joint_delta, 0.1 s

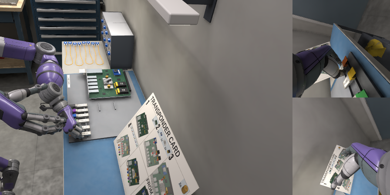R joints 38 75 41 139 -115 95 -42, 421 -356 414, 86 43 -27, 35 -89 -30, 96, tips 15 -12 123, 21 106 124, 4 106 125, -13 107 122. L joints 94 22 -93 109 27 -49 1, 489 -110 28, 64 -1 -77, 1 100 0, 5, tips 15 -32 124, 16 -60 125, 6 -44 72, -10 -40 63. Torso joints 440. Base. Camera 487 -845 815, 28 74 -61, 96 -27 11

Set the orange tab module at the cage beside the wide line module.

R500501500501500500501500 L529515513529538482493495t501485495i502513495m500500498r500500498 B500500500
